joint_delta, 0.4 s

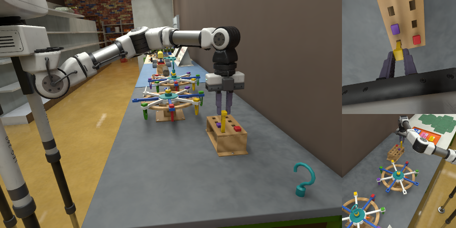R joints -24 108 94 82 72 88 -139, 790 -179 147, 0 0 -100, 99 -15 0, 19. Torso joints 605. Base. Camera 497 -791 402, 18 92 -36, 98 -21 -6

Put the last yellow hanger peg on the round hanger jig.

R458545458498460547530481 B500500500
